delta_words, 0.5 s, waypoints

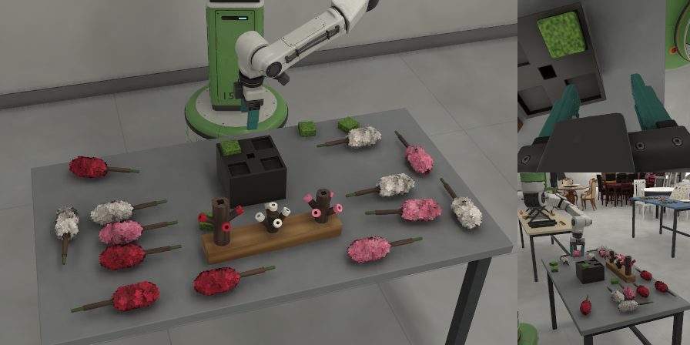R -17 1122 1610, -5 100 8, -24 -9 97, 66. Base. Camera 2005, 1 63 77, 100 -1 0

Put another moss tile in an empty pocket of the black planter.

R right 116 down 48 away 114 tipaway 1 cw 5 tipleft 2 B500500500
